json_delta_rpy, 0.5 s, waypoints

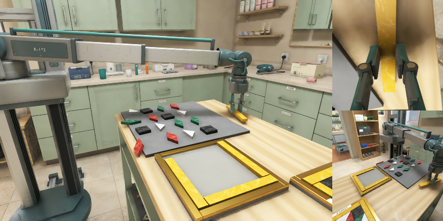R 400 936 36, 0 0 -100, 30 95 0, 23. Base. Camera 1094 316 346, -88 34 -33, 37 93 -3

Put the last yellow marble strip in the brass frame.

{"arm": {"position": {"x": 50.3, "y": -83.4, "z": 37.5}, "rotation": {"roll": 0.1, "pitch": 0.0, "yaw": -15.5}, "grip": 0.14}, "base": {"forward": 0.2, "left": 0.0, "turn_left": 0.0}}
